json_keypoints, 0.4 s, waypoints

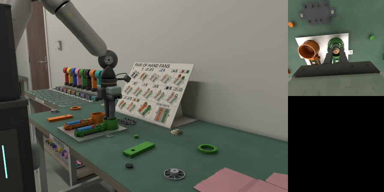R -61 -397 65, 0 0 -100, -100 0 0, 21. Base. Camera -834 82 304, 75 -64 -18, -65 -76 -1
{"arm": {"points": [-61.1, -397.1, 184.8, -40.7, -397.2, 64.8, -81.9, -397.0, 64.9]}, "base": [0.0, 0.0, 0.000]}

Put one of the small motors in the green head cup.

{"arm": {"points": [-60.9, -396.8, 161.2, -50.9, -397.0, 41.2, -71.3, -396.9, 41.2]}, "base": [-0.2, 0.0, 0.000]}
